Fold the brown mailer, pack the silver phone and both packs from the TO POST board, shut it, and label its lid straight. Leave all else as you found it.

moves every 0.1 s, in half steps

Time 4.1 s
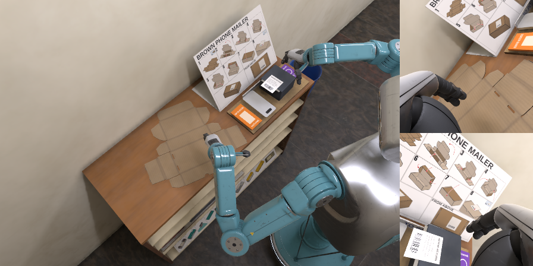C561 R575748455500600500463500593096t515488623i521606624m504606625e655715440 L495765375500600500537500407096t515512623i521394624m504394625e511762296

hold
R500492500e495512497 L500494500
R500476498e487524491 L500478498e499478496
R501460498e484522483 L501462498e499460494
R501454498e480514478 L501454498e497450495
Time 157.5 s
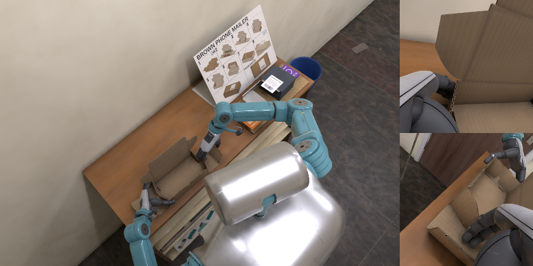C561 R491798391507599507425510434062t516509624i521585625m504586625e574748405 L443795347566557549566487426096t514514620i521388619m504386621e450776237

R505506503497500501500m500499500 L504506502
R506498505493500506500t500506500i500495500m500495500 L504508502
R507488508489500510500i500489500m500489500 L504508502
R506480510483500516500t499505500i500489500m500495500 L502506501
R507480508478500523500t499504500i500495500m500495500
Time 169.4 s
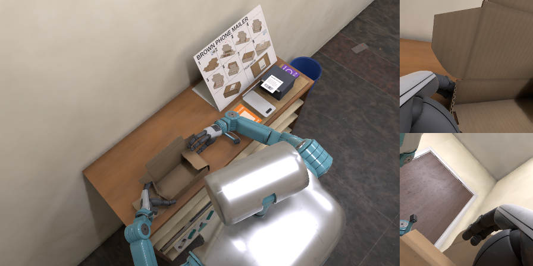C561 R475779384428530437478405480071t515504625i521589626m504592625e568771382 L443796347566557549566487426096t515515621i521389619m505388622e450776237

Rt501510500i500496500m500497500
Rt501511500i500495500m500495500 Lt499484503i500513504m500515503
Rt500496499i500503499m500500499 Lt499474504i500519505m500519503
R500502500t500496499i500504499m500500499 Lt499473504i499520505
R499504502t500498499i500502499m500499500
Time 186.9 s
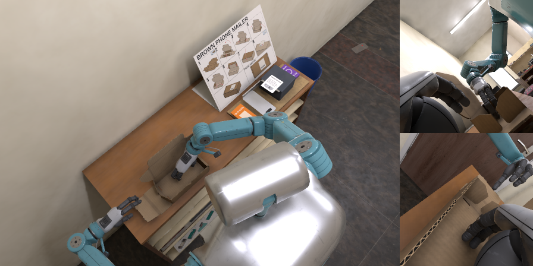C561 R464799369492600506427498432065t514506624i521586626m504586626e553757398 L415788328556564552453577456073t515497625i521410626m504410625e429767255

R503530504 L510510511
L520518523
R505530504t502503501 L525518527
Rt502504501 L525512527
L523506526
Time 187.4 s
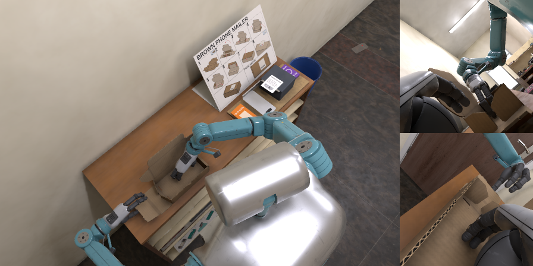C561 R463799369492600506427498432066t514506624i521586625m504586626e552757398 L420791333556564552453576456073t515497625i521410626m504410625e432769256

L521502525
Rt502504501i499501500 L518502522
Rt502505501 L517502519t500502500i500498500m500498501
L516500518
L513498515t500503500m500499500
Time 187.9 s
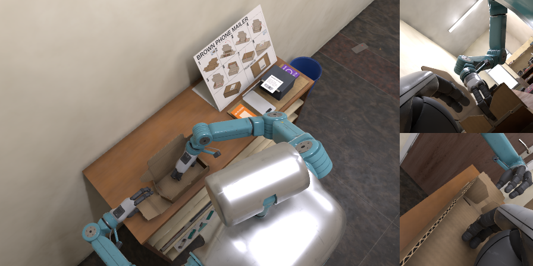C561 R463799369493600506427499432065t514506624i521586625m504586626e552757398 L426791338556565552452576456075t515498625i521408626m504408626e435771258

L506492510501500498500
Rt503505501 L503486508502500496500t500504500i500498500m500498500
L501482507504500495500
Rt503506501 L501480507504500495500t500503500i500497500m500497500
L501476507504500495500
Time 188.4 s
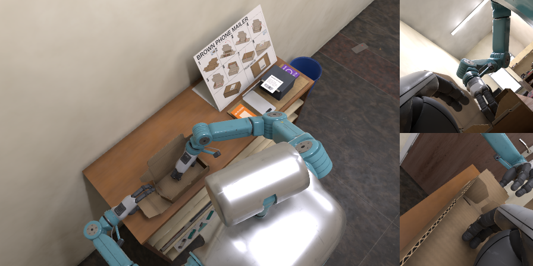C561 R463799369493600507427499432065t515506625i521587625m504586626e552757398 L427788339558562553454578458083t515503624i521406626m504406626e436771258

L502472510504500495500
Rt502503500i500499500 L504472511505500494500t500499500
Rt501505500i500496500m500498499 L506470512505500494500t500497500
Rt501509500i500494500m500497499 L507470514505500494500t500495500
Rt501509500 L508472515505500494500
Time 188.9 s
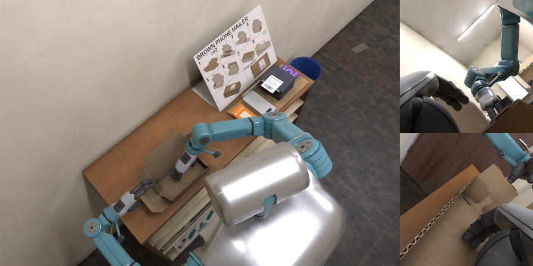C561 R463799369493600506427499432065t515506624i521586625m504584625e552757398 L429780342561557556458582461088t515507623i521405626m504405626e436772259

Rt500507500i500496500m501500500 L506482512t499493501
Rt500506500i500497500m500501500 Lt499493501
Rt501505500i500498500
Rt501504500m500501500 Lt499492501
Ri500499501
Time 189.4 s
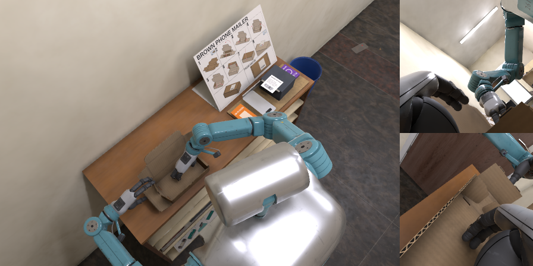C561 R463799369492600506427499432065t515505624i521586625m504584625e552757398 L430777343562555556460584463085t515505624i521405626m504405625e437772260

Rm500501501 L496508500t499492501
Rt501503501 L490516493499500502500t499492501
Rm500501500 L484522486496500505500t500496501i500501500
L481526484495500506500t500493501i500503500m500502500
L477524483495500506500t501493501
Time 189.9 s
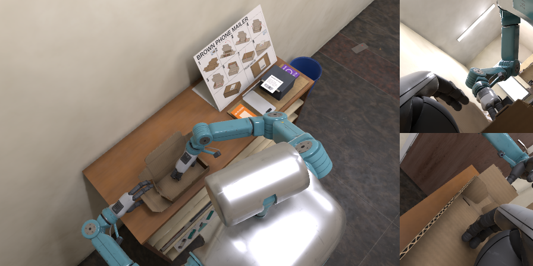C561 R463799369492600506427498432066t515505624i521586626m504586625e552757398 L427781340560558555457582461079t515499625i521406626m504405625e436771258

L474520479493500506500i500503501m500502500
L469512472489500510500t500495500i500502500m500502500e477484478
Rt501504500 L461500466486500516500t500496500i500503500m500502500e470478470
L466480473482500520500t500495500i500503500m500503500
L483462490475500524500t500494500i500504500m500504500
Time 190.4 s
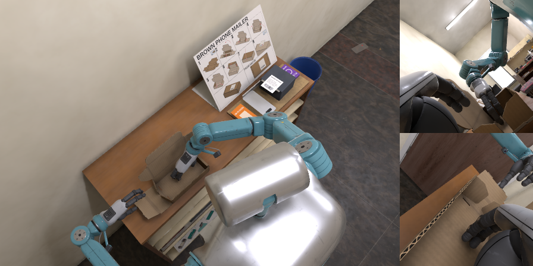C561 R463799369492600506427498432066t515505624i521586626m504586625e552757398 L419782332552570549448572453067t515491625i521410626m504408625e430767253

Ri500499500 L504460502474500527500t500493499i500505500m500504500
L521472508474500527500t500502499i500501499m500504500
Rt501503501i500499500 L533488509474500527500t500498500i500504500m500508500
L541500511474500527500t500493500i500509500m500512500
L546506511474500527500t500490500i500511500m500512500
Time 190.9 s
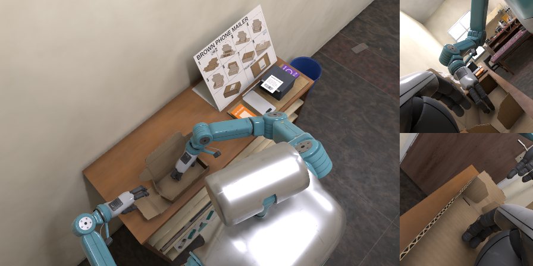C561 R463799369492600506427498432066t515505624i521586626m504586625e552757398 L424777333531591529433542439052t515485625i521418626m505419626e425762248

L548508511474500527500t500490500i500511500m500512500
L548514516474500527500t500490500i500512500m500513500
L549526523474500527500t500490500i500513500m500512500
L539526521479500521500t500492498i500507499m500504499
L519514511t502479493i500515495m500508497
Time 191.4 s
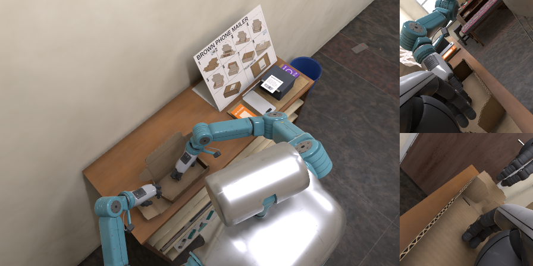C561 R463799369492600506427498432066t515506624i521586626m504586625e552757398 L436782335507600507427510432018t516470624i521436626m505437625e423761253

Lt500498500i500502500m500502500
Lt500497499i500504499m500502499
L496502503500500500500t499509503i500496502m500498501
Lt499505502
L497504501
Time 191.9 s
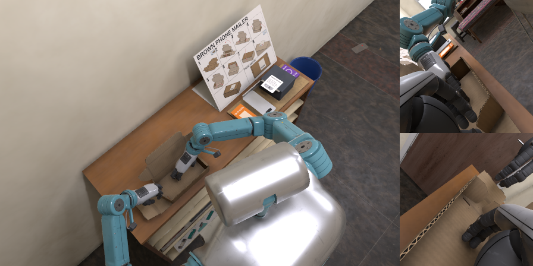C561 R463799369492600506427498432066t515505624i521586626m504586625e552757398 L436782336506600506427509432012t515467624i521440625m505439625e423761254

L497520501
L496536498501500498500
L496544498
L496544498501500498500
L502536505
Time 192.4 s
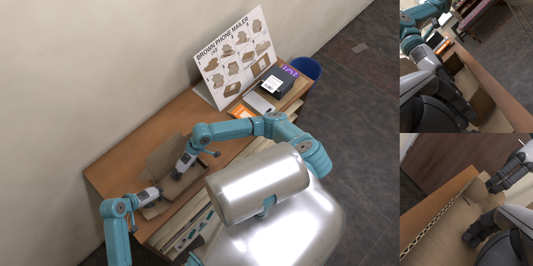C561 R463799369492600506427498432066t515505624i521586626m504586625e552757398 L436790335507600507427510432014t515468625i521439625m505438625e426763251

L510524511
L518516517
L526516521498502499500m500499501
L527518522497504496500
L528518520495506496500
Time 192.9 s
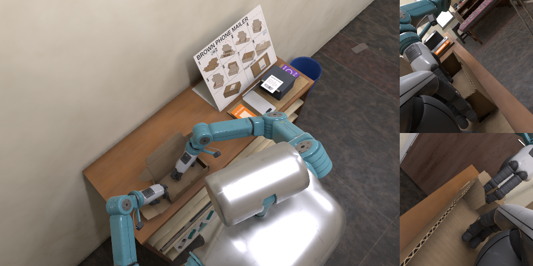C561 R463799369492600506427498432066t515505624i521586626m504586625e552757398 L441794339509599507427511433014t515468625i521440625m504438625e428766255

L522506524495508496500
L522504524494510493500i501499500
L522504519495510491500
L522504515495510491500i501498500
L520502509495510491500
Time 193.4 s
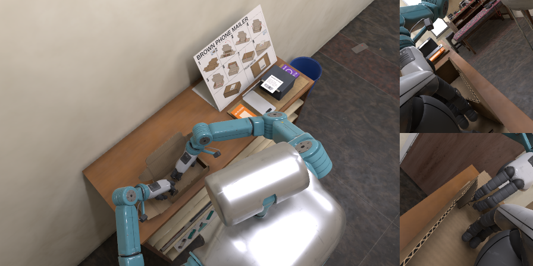C561 R463799369492600506427498432066t515505624i521586626m504586625e552757398 L447795344515599502422514438014t515468625i522439625m504438625e429767263

L518502504496508494500
L517502501497506496500i500499501
L513502502497504496500i499499501
L508502502
hold
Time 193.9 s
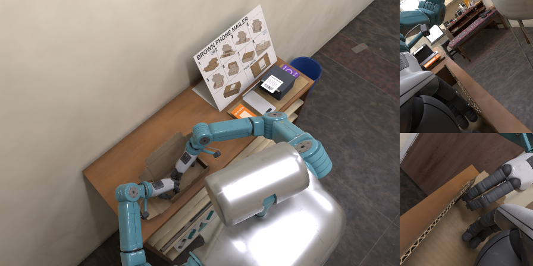C561 R463799369492600506427498432066t515505624i521586626m504586625e552757398 L451795344519598499420515442014t515468625i521440625m504438625e430767265

hold
hold
L497502505i501497501
L495502506
L494500508i501497500
L491500509
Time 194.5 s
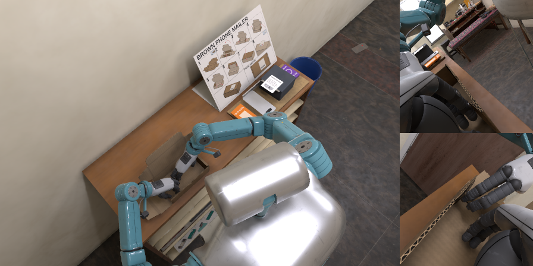C561 R463799369492600506427498432066t515505624i521586626m504586625e552757398 L451795345519598499420515442015t515468625i521438626m504438625e430767266

L491502509
L491502509
L493502510
L493502510i499500500
L491502509i500501500
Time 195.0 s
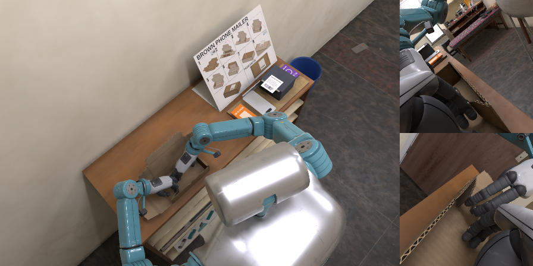C561 R463799369492600506427498432066t515505624i521586626m504586625e552757398 L449795347519598499420515442015t515468625i521437626m504438625e429766268

L492502507i500501500
L492502507
L492502507i500501500
L491500509
L493500510
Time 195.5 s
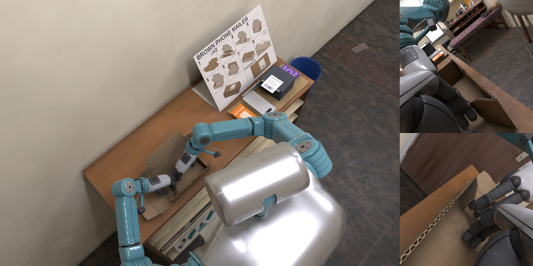C561 R463799369492600506427498432066t515505624i521586626m504586625e552757398 L447795348519598499420515442014t515468625i521439626m504438625e429765270

L493502510
L494502508
L491502509
L491502509
L490502511
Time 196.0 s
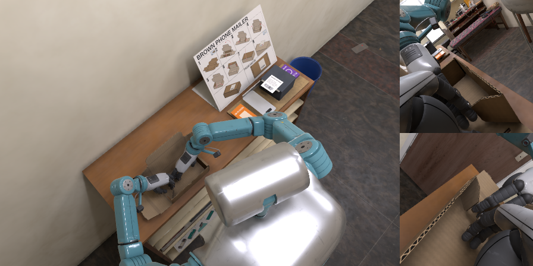C561 R463799369493600506426498432065t515506624i521586626m503585625e552757398 L446795350519598499420515442014t515468625i521439625m505439625e429765272

L492502512m499499500
L492502512
L490502513
L490504513
L492504512m499497501
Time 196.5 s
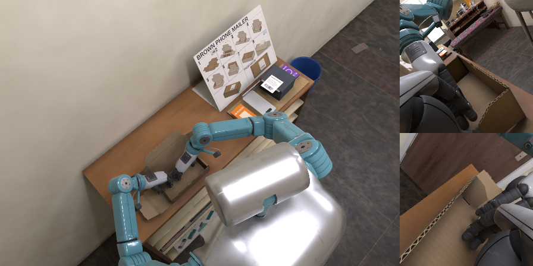C561 R463799370493600506426499432064t515507624i521587626m504583625e552757398 L444795352519598500420516442013t515468625i521439626m504441625e428764273

L494504513
L494502513m499496501
L495502511
L493502510
L493502510
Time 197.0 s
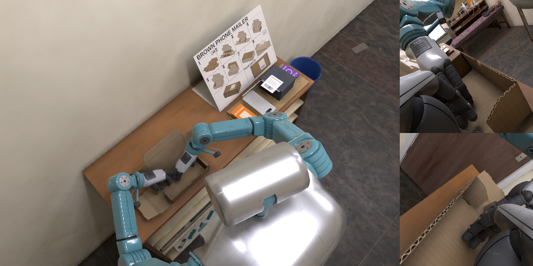C561 R463799369492600506427498432065t514506624i521586626m504586625e552757398 L442795354520598500420516442015t515468625i521439626m503437626e428763275

L493502510m501500500
L491502509m501501500
L491500509m501502500
L491500509
L491502509
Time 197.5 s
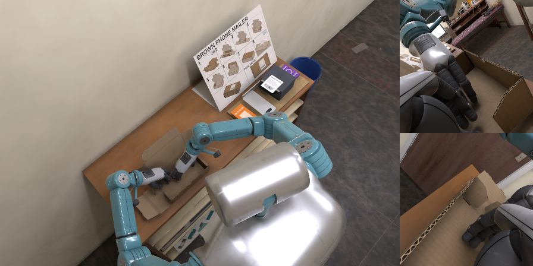C561 R463799369492600506427498432065t515506624i521586626m504586625e552757398 L441795356519598500420515442014t515468625i521439626m504438626e428762277

L491502509
L491502509
L491502509
L491502509
L490502511
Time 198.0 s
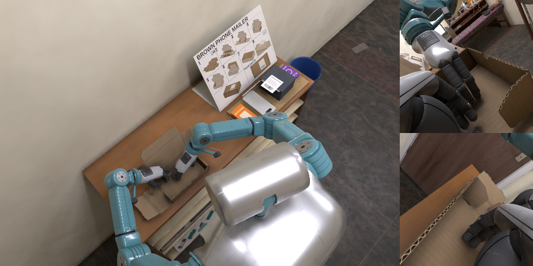C561 R463799369492600506427498432065t514506624i521586626m504586625e552757398 L439795357519598499420515442014t515468625i521439626m504439626e428761279

L490502511
L491502509
Ri501500500 L491502509
L490502511
L490502511t499501499
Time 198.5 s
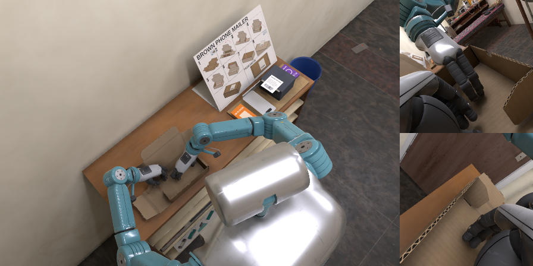C561 R463799369492599506426499432065t515506624i520587625m504586625e552757398 L438795359519598500420515442014t516467625i521439626m504439626e427760281

Ri501499500 L491502509
L490502511
L489502510t498501500
hold
L499500497t498501501
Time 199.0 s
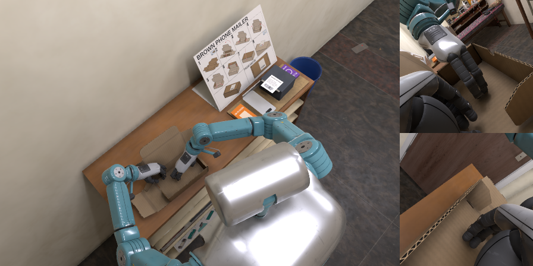C561 R463799369492599507427499432065t514507624i520587625m504586625e552757398 L437795361519598499420515442014t515467624i521439626m504438626e427759283

L509500486m499500499
L515500478
L517500477500500500500t501500500
L518500480500498500500
L518500480
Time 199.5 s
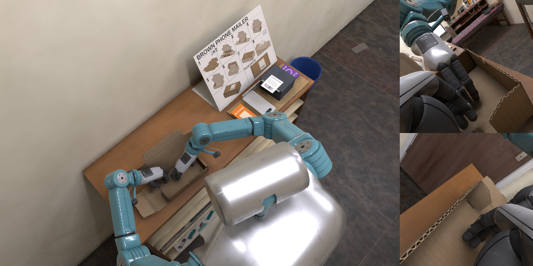C561 R463799369492599506427499432065t514506624i520587625m504586625e552757398 L440795356518598500420515441015t515468624i521439626m504439625e427762277

L517500477
L517500477500500500500
L517500477
L520500476500500500500m501499501
L522500477t504499500
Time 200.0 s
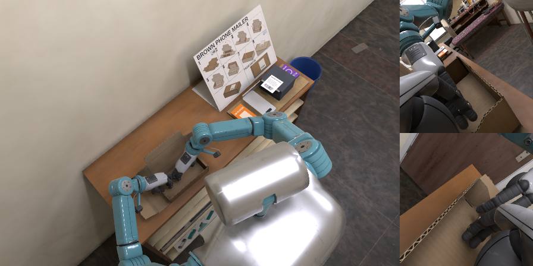C561 R463799369492600506427499432065t513506624i522587625m504586625e552757398 L445794349518598501421515441015t511469624i521439626m504439625e428765270

L519500478499498502500t505499500
L513496477499496502500t506499500
L506490478501496503500t507498500
L490482484504492506500t507498500
L475474488505488509500t502499500
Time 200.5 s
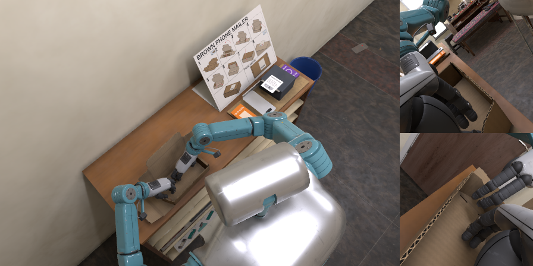C561 R463799369492600506427499432065t514506624i522586625m504586625e552757398 L447792344514599503422513438014t517468624i521439626m504438626e428766263

L468468487505488509500t499500500
L465464486506488510500t498500500
L456476486511492514500
L446492488516498517500
L445506499516500517500
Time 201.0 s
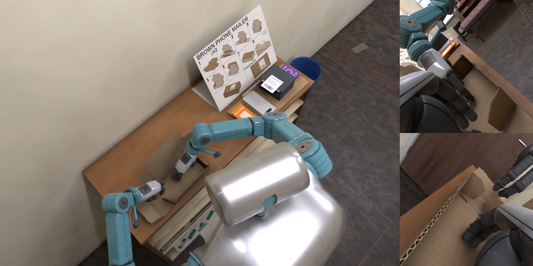C561 R463799369492600506427499432065t514506624i522586625m504586625e552757398 L436785340502599513426510433014t516467624i521439626m504438626e424763254

L452514508514500513500
L472512509507500508500
L489506504503500504500
hold
hold
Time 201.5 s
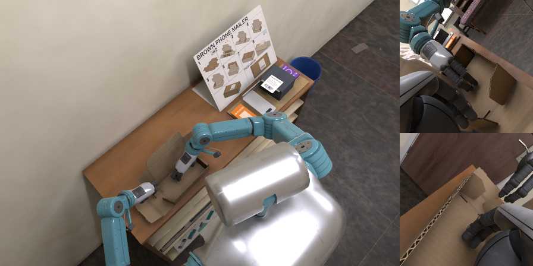C561 R463799369492600506427499432065t514506624i522586625m504586625e552757398 L429786341495598520426510434014t516467624i521439626m504438626e424762252

hold
L498504504
L497504505
hold
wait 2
L495512491500494500500
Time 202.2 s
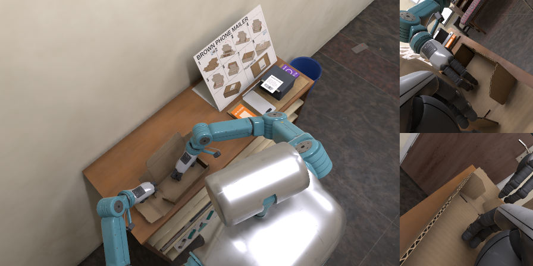C561 R463799369492600506427499432065t514506624i522586625m504586625e552757398 L429787341496598520426510434014t516467624i521439626m504438626e424762253

L491524482500488500500
L493534486500490500500
L501538498
L515528509
L524514516
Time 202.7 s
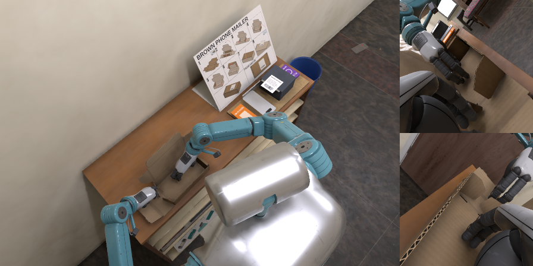C561 R463799369492600506427499432065t514506624i522586625m504586625e552757398 L430794339494598520430510429014t516467624i521439626m504438625e427764248

L526506519
L527504522
L526504525501498498500
L523504526503496499500m499500500e518516517
L521504525503494499500
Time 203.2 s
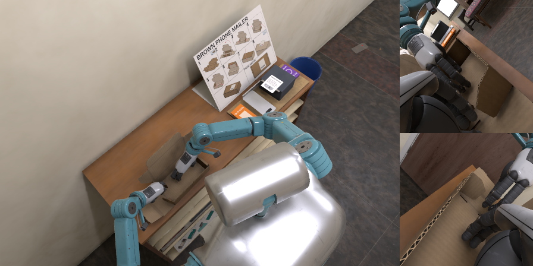C561 R463799369492600506427499432065t514506624i522586625m504586625e552757398 L437795345494598520431511429014t516467624i521439626m504439625e430767252

L519506525503492499500
L517506526504492500500
L512504526506490501500
L508504526506490501500
L504504524504492500500m501499500
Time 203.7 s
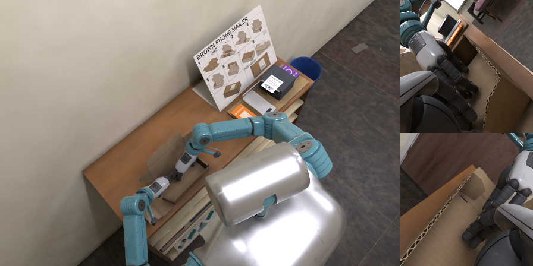C561 R463799369492600506427499432065t514506624i522586625m504586625e552757398 L441796351493597524437514424013t516467624i521439626m504439625e435771255

L501502522504494500500
L497502516504496500500
L497502501500500500500
L499502484496506500500
L494500475494510499500
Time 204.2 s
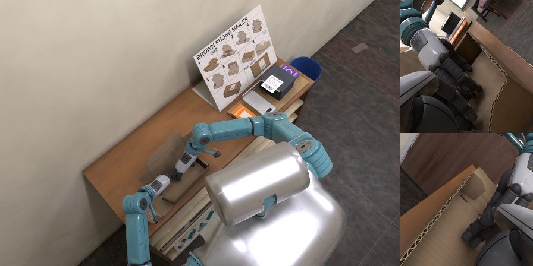C561 R463799369492600506427499432065t514506624i522586625m504586625e552757398 L441796352492596525438515423014t516467624i521439626m505438625e435771255

L488498474494510499500
L483498479494510499500m499500500
L483498481494510499500
L482498483494508499500
L481498484496506500500
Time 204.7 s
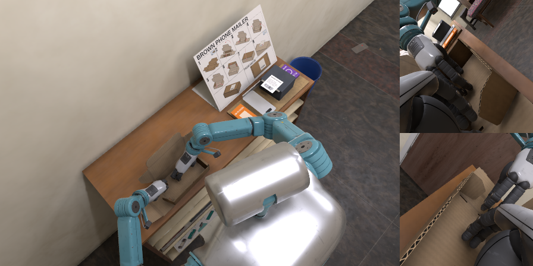C561 R463799369492600506427499432065t514506624i522586625m504586625e552757398 L438795345495598521431511428014t516467624i521439626m504438625e431768253

L484500488
L486500491
L487500490498500499500
L487500490
L485500489
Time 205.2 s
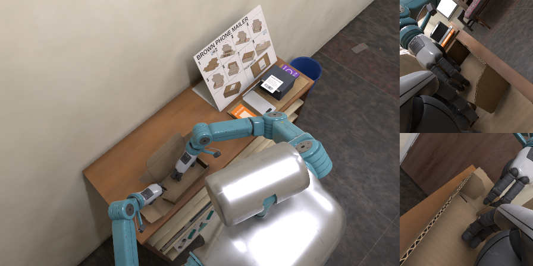C561 R463799369492600506427499432065t514506624i522586625m504586625e552757398 L435794342495598520430511429014t516467624i521439626m504438625e429766250

L485500489
L490500493
hold
hold
L506498483491500491500
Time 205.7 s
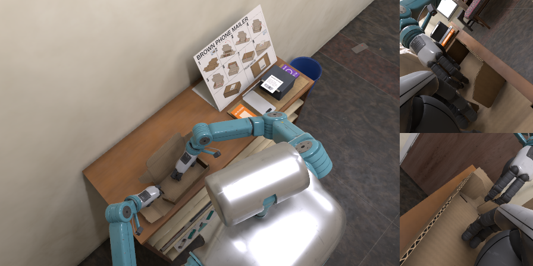C561 R463799369492600506427499432065t514506624i522586625m504586625e552757398 L433794340495598520430511429014t516467624i521439626m504438625e428765248

L514494467482500483500
L523498469483500481500
L529504485487500485500
L531506504493500492500
L529506518m501500500
